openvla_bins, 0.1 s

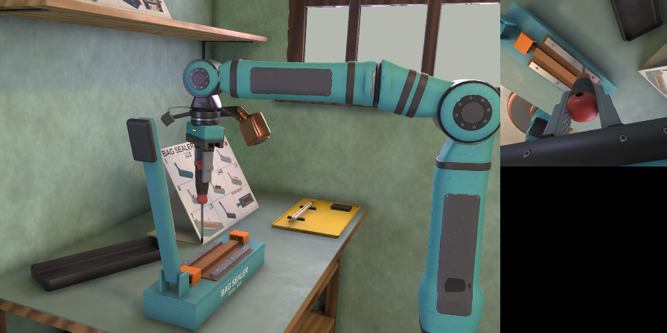R -110 20 1094, -5 98 21, -49 -21 85, 31. Camera 1305, 3 -98 -21

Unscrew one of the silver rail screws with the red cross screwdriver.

129 129 126 127 149 132 50
